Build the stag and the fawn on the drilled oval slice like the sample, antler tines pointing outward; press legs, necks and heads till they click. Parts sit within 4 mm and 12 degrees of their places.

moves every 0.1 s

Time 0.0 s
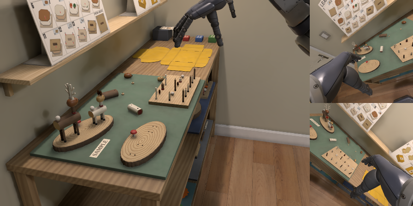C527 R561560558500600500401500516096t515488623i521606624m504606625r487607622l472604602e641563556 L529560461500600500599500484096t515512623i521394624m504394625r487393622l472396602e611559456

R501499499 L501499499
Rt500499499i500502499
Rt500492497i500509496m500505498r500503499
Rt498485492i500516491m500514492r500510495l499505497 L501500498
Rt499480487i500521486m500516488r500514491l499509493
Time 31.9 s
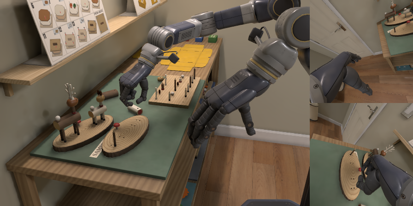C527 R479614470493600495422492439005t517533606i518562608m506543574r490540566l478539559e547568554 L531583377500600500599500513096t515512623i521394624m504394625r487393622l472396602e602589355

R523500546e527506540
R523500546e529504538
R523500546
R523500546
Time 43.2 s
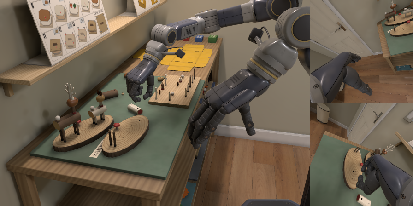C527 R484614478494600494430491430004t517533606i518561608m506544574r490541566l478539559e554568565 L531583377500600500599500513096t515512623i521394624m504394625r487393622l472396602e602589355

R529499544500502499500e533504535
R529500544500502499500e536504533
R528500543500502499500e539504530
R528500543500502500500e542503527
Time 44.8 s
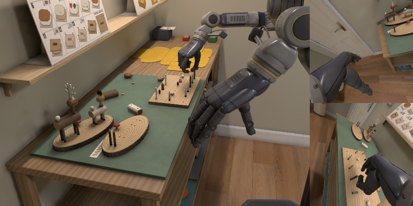C527 R532619549493600494422491438004t517533606i518561608m506544574r490541566l478539559e629574588 L531582377500600500599500513096t515512623i521394624m504394625r487393622l472396602e602589355

R501520501
R501515500e500502499
R501508500e499499500
Re499500500
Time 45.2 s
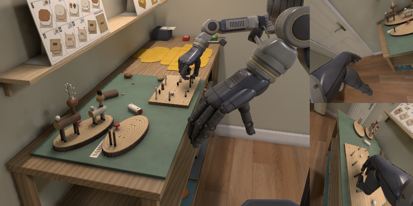C527 R532626549494600495422492438004t517533606i518561608m506544574r490541566l478539559e629577587 L531582377500600500599500513096t515512623i521394624m504394625r487393622l472396602e602589355

hold
hold
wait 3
R501500499
hold
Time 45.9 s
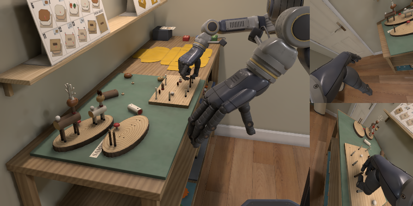C527 R532626549494600495422492438004t517533606i518561608m506544574r490541566l478539559e629577587 L531582377500600500599500513096t515512623i521394624m504394625r487393622l472396602e602589355

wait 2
Rt500505500i500495500
hold
Ri500495500
Ri500495500
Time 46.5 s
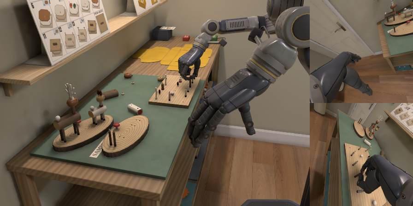C527 R532626549494600495422492438000t517537606i518557608m506544574r490541566l478539559e629577587 L531583377500600500599500513096t515512623i521394624m504394625r487393622l472396602e602589355

Rt500497500i500498499
Rt501500498i501497497m500500498r500500498l501500499
Rt501502498i501497497m500500497r500500497l501500497
Rm500500497
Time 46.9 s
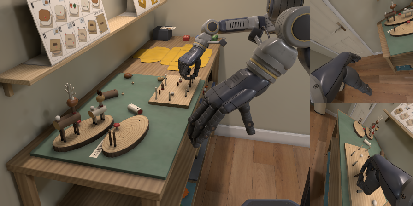C527 R532626549494600495422492438000t518536605i519555607m506544572r490541565l479539558e629577587 L531583377500600500599500513096t515512623i521394624m504394625r487393622l472396602e602589355

R500496500t500504499i500497500m500500497r500500497
R500490500m500500497r500500497l501500498
R500482498i500497499m500500497l501500498
R499475495t501504498i501496498m500500497r500500497l500500498
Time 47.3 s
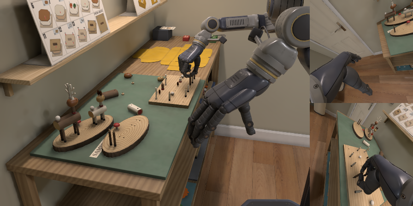C527 R532622549494600495422492438000t517537606i519555608m506544568r490540561l479539555e629575588 L531583377500600500599500513096t515512623i521394624m504394625r487393622l472396602e602589355

R496474491m500500497l500500498
R492477486500501500500m500500497r500500497l500500498
R488482480
R485488475m500501498r500501498l500501498e470490507
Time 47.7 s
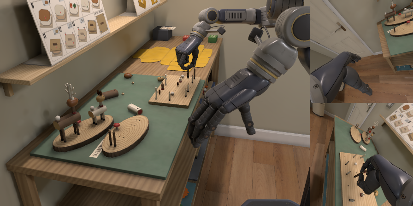C527 R528612543494600495421492439000t518537605i519555608m506544565r490540558l479539553e622571591 L531582377500600500599500513096t515512623i521394624m504394625r487393622l472396602e602589355

R481492468500501500500
R477496462
R474499457500501500500m500501499r499501499l500501499
R473500455
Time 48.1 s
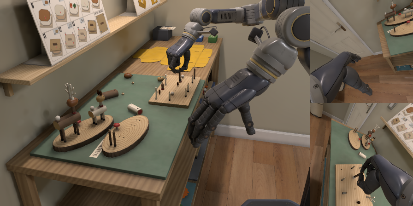C527 R519610529494600495421493440000t518537605i519555608m506545564r491541557l479540551e602569592 L531582377500600500599500513096t515512623i521394624m504394625r487393622l472396602e602589355

R473499455500501501500e445499487
R473499456500502501500r500501499l500501500e447498483
R473499456e449500478
R474500455500501501500e451500473
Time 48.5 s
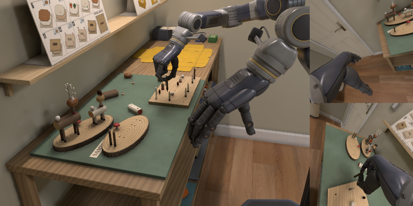C527 R504610507494600496419493441000t518537605i519555608m506546563r490542556l478542551e578568585 L531583377500600500599500513096t515512623i521394624m504394625r487393622l472396602e602589355

R473499455500502501500e454499470
R473499456e457499466
R473500456500501500500e461499464
R473499456e464496462
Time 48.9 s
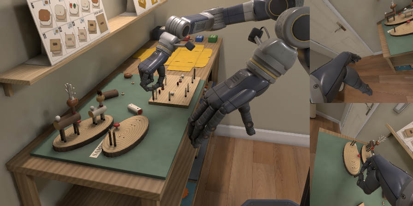C527 R493610489494600496418493443000t518537605i519555608m506546563r490542556l478542551e558567570 L531583377500600500599500513096t515512623i521394624m504394625r487393622l472396602e602589355

R473499456499502501500e468495460
R473499456e471494457
R474500458500501501500
R476501461500501501500
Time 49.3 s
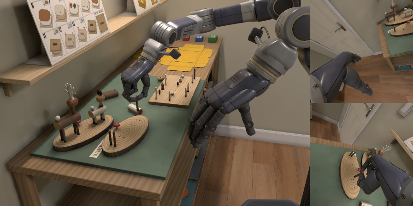C527 R479610467494600496417493444000t518537605i519555608m506546563r490542556l478542551e544565552 L531583377500600500599500513096t515512623i521394624m504394625r487393622l472396602e602589355

R479505467
R483510474500501501500
R487515482
R492520489
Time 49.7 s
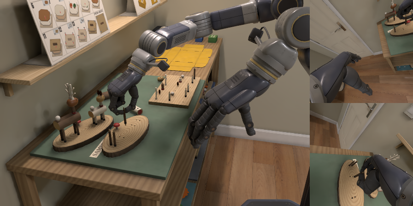C527 R471615454494600496417493445000t518537605i519555608m506546563r490542556l478542551e539566537 L531583377500600500599500513096t515512623i521394624m504394625r487393622l472396602e602589355

R496520495e500506490
R499515499
R501509501
hold
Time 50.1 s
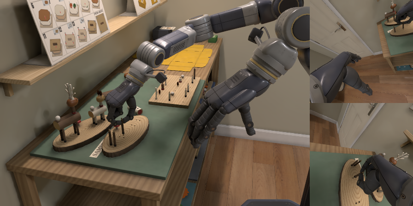C527 R469621453493600496417492445000t518537605i519555608m506546563r490542556l478542551e540568534 L531583377500600500599500513096t515512623i521394624m504394625r487393622l472396602e602589355

R501500501
hold
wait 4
R501499502
hold
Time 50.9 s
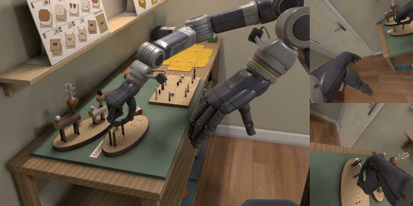C527 R469622453493600496417492445000t518537605i519555608m506546563r490542556l478542551e540568534 L531583377500600500599500513096t515512623i521394624m504394625r487393622l472396602e602589355

hold
hold
R503500501
R504501501
R502502501
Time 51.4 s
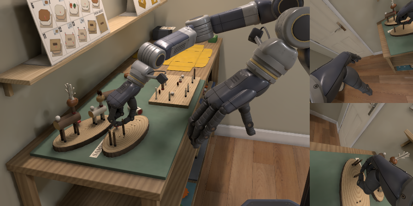C527 R470622453493600496417492445000t518537605i519555608m506546563r490542556l478542551e540568534 L531583377500600500599500513096t515512623i521394624m504394625r487393622l472396602e602589355

R500502501
R499502501
R499503501
R501503501
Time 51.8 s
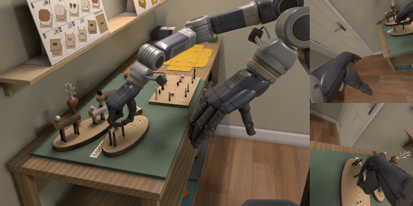C527 R469624453493600496417492445000t518537605i519555608m506546563r490542556l478542551e540569534 L531583377500600500599500513096t515512623i521394624m504394625r487393622l472396602e602589355

R502502501
hold
hold
hold
Rt500502499i500498499
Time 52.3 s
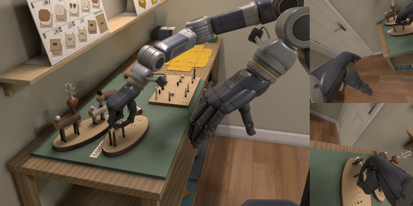C527 R469625453493600496417492445000t518537605i519555608m506546563r490542556l478542551e540570534 L531583377500600500599500513096t515512623i521394624m504394625r487393622l472396602e602589355

Rt499500500i500499500
Rt500498500i500502500
Rt500497500i500503500
Rt501496500i500504499
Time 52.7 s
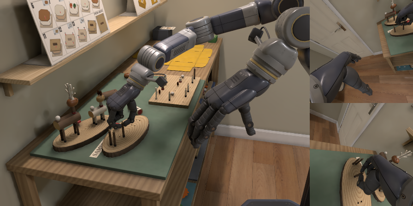C527 R469625453493600496417492445001t517535606i519556608m506546563r490542556l478542551e540570534 L531583377500600500599500513096t515512623i521394624m504394625r487393622l472396602e602589355

Ri500503500
Rt500500501i499503500m500499505r500500503l501498502
Rm500498507r500499504l500499503
Rt499501500i499502500m500498507r500498507l501498506
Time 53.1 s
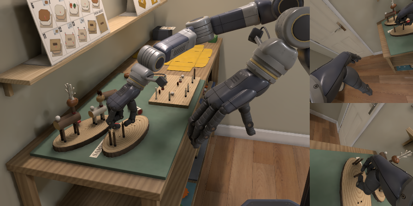C527 R469624453493600496417492445004t518533606i518560608m506544567r490542558l478541553e540570534 L531583377500600500599500513096t515512623i521394624m504394625r487393622l472396602e602589355

Rm500499506r500500504l500499503
R501496501m500500505r500500504
R501490501t500499500m500500502r500500502l500500502
R503483503m500501502r500500502
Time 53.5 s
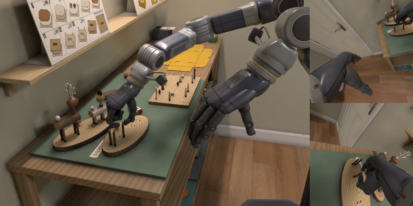C527 R469623453493600496417492445004t517533606i518562608m506543573r490541564l478540556e540569534 L531583377500600500599500513096t515512623i521394624m504394625r487393622l472396602e602589355

R506479508r500500502
R509480516l500500502e501491518
R514486525r500499501e505494527
R519492534
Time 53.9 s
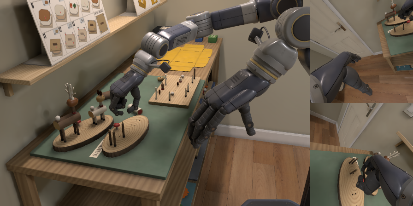C527 R473615459493600496417492445005t517533606i518562608m506544574r490541566l478540559e541566543 L531583377500600500599500513096t515512623i521394624m504394625r487393622l472396602e602589355

R523496541500499499500l501499501
R525499544e521506542
R526500545500499500500e525504543
R526500545500499500500e529505541
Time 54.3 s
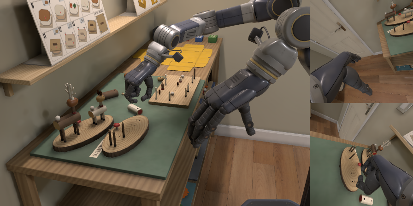C527 R484614478493600496417492445005t517533606i518562608m506544574r490540566l479539560e551568562 L531583377500600500599500513096t515512623i521394624m504394625r487393622l472396602e602589355

R526500544500498499500e532504539
R526500544e534503536
R526500545e537502533
R526500545500499499500e540501531
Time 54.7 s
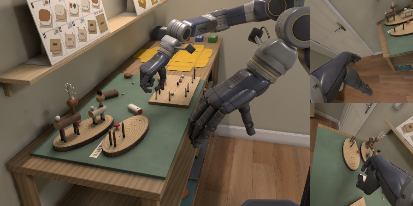C527 R495614497493600495418492443005t517533606i518562608m506544574r490540566l479539560e567570578 L531583377500600500599500513096t515512623i521394624m504394625r487393622l472396602e602589355

R526499545e542500528
R526500545500499500500e544499524
R525500544500498500500e546498521
R525500544e546497517
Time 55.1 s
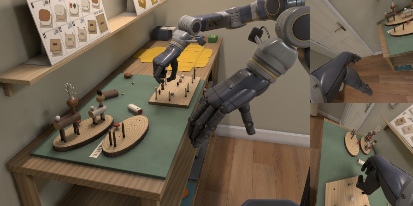C527 R506614514493600495419491442005t517533606i518562608m506544574r490540566l479539560e588570589 L531582377500600500599500513096t515512623i521394624m504394625r487393622l472396602e602589355

R525500544
R525499544501499499500
R526499544
R526500545500499500500
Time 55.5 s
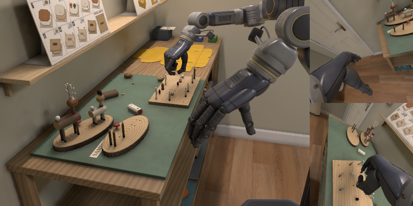C527 R518614536494600495420492441005t517533606i518562608m506544574r490540566l479539560e609570593 L531582377500600500599500513096t515512623i521394624m504394625r487393622l472396602e602589355

R525500544500499500500e543499498
R525500544e538497496
R525500544500498499500e534498495
R525500543
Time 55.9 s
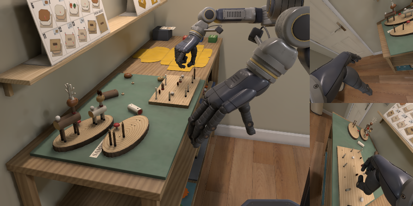C527 R529614553494600495420492440005t517533606i518562608m506544574r490540566l479539560e628570590 L531583377500600500599500513096t515512623i521394624m504394625r487393622l472396602e602589355

R523501541
R519506534
R514512524
R509518514501499500500
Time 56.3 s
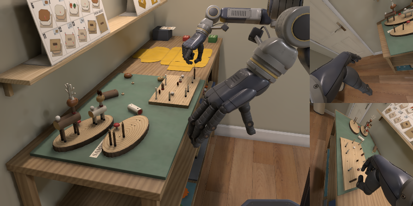C527 R538617571494600494421492439005t517533606i518562608m506544574r490540566l479539560e637572586 L531582377500600500599500513096t515512623i521394624m504394625r487393622l472396602e602589355

R504522505e502507496
R501520501
R501514500
R501507499
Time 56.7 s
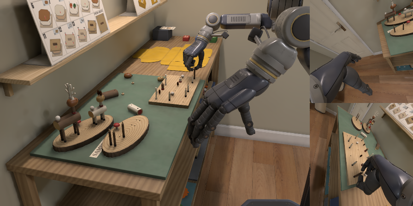C527 R539625572494600495422492438005t517533606i518562608m506544574r490540566l479539560e637576585 L531583377500600500599500513096t515512623i521394624m504394625r487393622l472396602e602589355

R501502499
hold
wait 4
R500500499
hold
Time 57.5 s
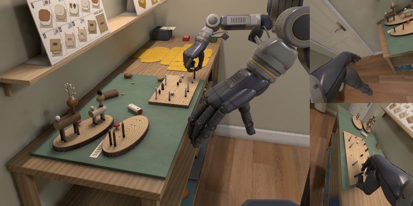C527 R539626572494600495422492438005t517533606i518562608m506544574r490540566l479539560e637576585 L531582377500600500599500513096t515512623i521394624m504394625r487393622l472396602e602589355

hold
hold
Rt500505500i500495500
hold
hold
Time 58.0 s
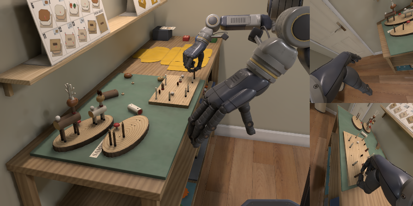C527 R539626572494600495422492438000t517536606i518558608m506544574r490540566l479539560e637576585 L531582377500600500599500513096t515512623i521394624m504394625r487393622l472396602e602589355

R501499500i500495500
Rt500497500i500499500
Rt501498499i501498499m500500499l500500499
Rt501502497i501497497m500500497r500500497l500500497
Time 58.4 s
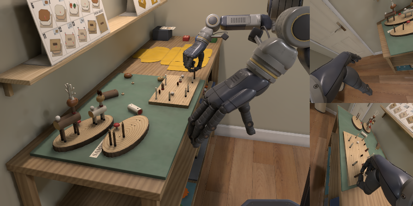C527 R539626572494600495422492438000t517535606i519556608m506544574r490540566l479539560e637576585 L531582377500600500599500513096t515512623i521394624m504394625r487393622l472396602e602589355

Rt501505498i501495497l501500497
R501496500t500504499m500500497r500500497
R501489500i500497499m500500497r500500497l501501497
R500482498i500497499m500500497
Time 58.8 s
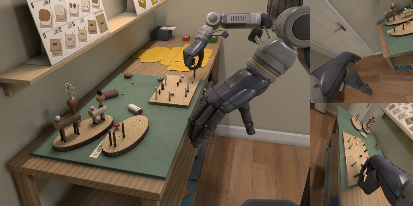C527 R539623572494600495422492438000t517536605i519555607m506544570r490540562l479539556e637575585 L531582377500600500599500513096t515512623i521394624m504394625r487393622l472396602e602589355

R498476495m500500497r500500497e498487507
R495474490t501504499i501496499m500500497r500500497l500500498e495485508
R492477485e491488508
R489482479499499500500t501504498m500500497r500501497l500500498e486493507
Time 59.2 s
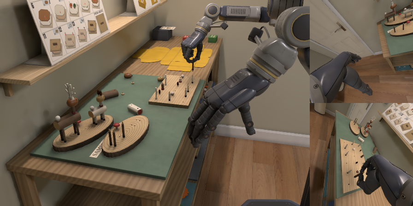C527 R536613567494600495422493438000t518537606i519554608m506544566r490540559l479540553e635570588 L531583377500600500599500513096t515512623i521394624m504394625r487393622l472396602e602589355

R486487474e482495507
R482493468500499500500i500495498m500500497l500501499e476494508
R478497461500498500500e468495509
R475499457500498501500m500501498r499501499l500501499e462496507
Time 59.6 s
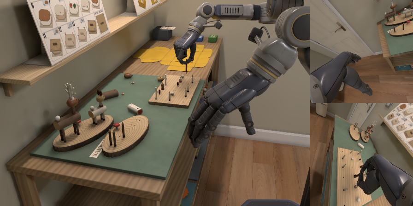C527 R526610551495600495423493436000t518536606i519554608m507544563r490541557l479540552e624567592 L531583377500600500599500513096t515512623i521394624m504394625r487393622l472396602e602589355

R474499455500498501500
R474499454
R474499454500498500500t500505498r500502499l500501499
R474499455e448495495
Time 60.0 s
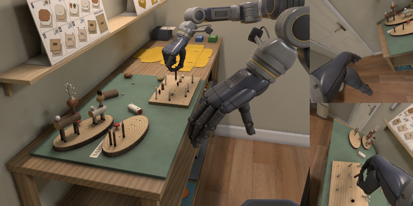C527 R516610534495600495425493434000t518536606i519554608m507545562r490542556l478541551e603566593 L531583377500600500599500513096t515512623i521394624m504394625r487393622l472396602e602589355

R474499455500498501500e449495491
R474500455e451497487
R474499455499498501500e451499481
R474499454e452499477
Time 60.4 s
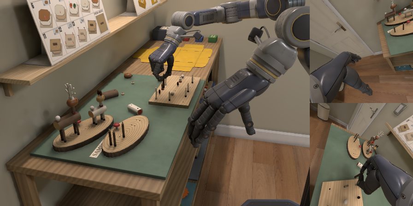C527 R501610511495600494427492432000t517536606i519554608m507545562r490543556l478542550e581564588 L531582377500600500599500513096t515512623i521394624m504394625r487393622l472396602e602589355

R474499455500498501500e454497474
R474500455500498501500e456497470
R474500455500498501500e459497467
R474499455500498501500e462497464
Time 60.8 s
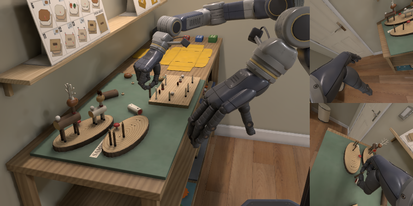C527 R489610491495600495430493429000t517536606i519554608m507545562r490543556l478542550e561563575 L531583377500600500599500513096t515512623i521394624m504394625r487393622l472396602e602589355

R475498455500498501500e466498462
R475499456500498500500e469498459
R474500456e472498456
R475500457499499501500e476497456
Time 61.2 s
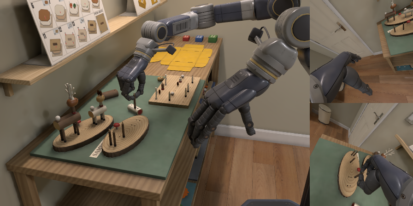C527 R478610473496600495431493428000t517536606i519554608m507545562r490543556l478542550e546561557 L531583377500600500599500513096t515512623i521394624m504394625r487393622l472396602e602589355

R477501460499498501500e481498457
R480504466
R484509473500499501500
R488515481
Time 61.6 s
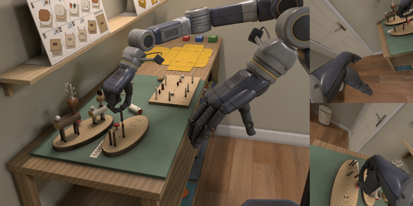C527 R468614456496600494433493426000t517536606i519554608m507545562r490543556l478542550e539561539 L531583377500600500599500513096t515512623i521394624m504394625r487393622l472396602e602589355

R492520489
R497520495
R500516499
R501509500
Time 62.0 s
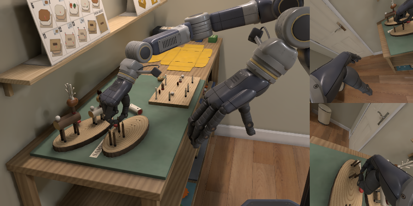C527 R466622454495600494433493426000t517536606i519554608m507545562r490543556l478542550e539566533 L531583377500600500599500513096t515512623i521394624m504394625r487393622l472396602e602589355

R501503501
hold
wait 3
R501499502
hold
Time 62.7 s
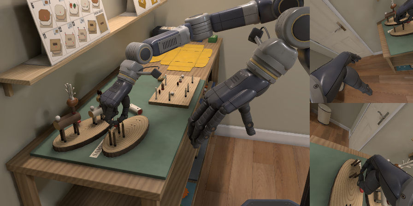C527 R466622454495600494433492426000t517536606i519554608m507545562r490543556l478542550e539566533 L531583377500600500599500513096t515512623i521394624m504394625r487393622l472396602e602589355

hold
hold
R503500501
R504501500
R502502500
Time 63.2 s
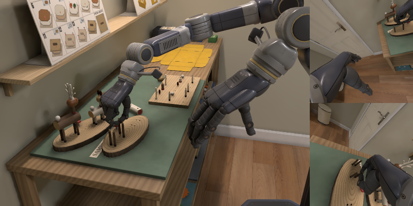C527 R466623454495600494433492426000t517536606i519554608m507545562r490543556l478542550e539567533 L531583377500600500599500513096t515512623i521394624m504394625r487393622l472396602e602589355

R500502500
R499503501
R499503501
R500502501
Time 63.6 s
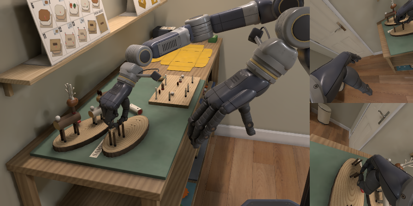C527 R465624454495600494433492426000t517536606i519554608m507545562r490543556l478542550e539567532 L531583377500600500599500513096t515512623i521394624m504394625r487393622l472396602e602589355

R501502502
hold
Rt502503499i501497498m500500501r500500501l500500501
Rt501502499i500498498m500499503r500499502l501499502
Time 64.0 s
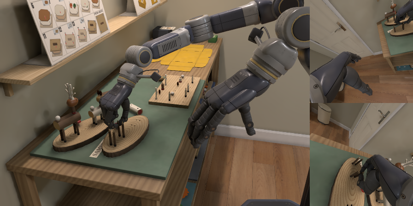C527 R465625454495600494433492426000t518536606i519554608m507545563r490543556l478542551e539568532 L531583377500600500599500513096t515512623i521394624m504394625r487393622l472396602e602589355

Rm500499504r500499503l501499503
Ri500499499m500500502l500500501
Rt500501500i500499500m500501499r500500499l500500499
Rt500499500i500500501m500500498
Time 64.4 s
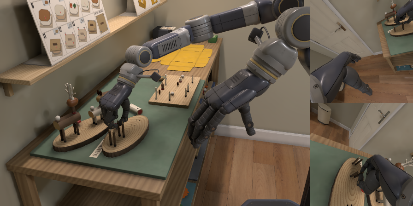C527 R465625454495600494433492426000t518536606i519555608m507545565r490542558l478541552e539568532 L531583377500600500599500513096t515512623i521394624m504394625r487393622l472396602e602589355

Rt500498500i500502500m500500498l500501499
Rt500496501i500503500r500501499l500501499
Rt500496500i500504499
Rt500498500i499505500m500500502r500500501l500499501
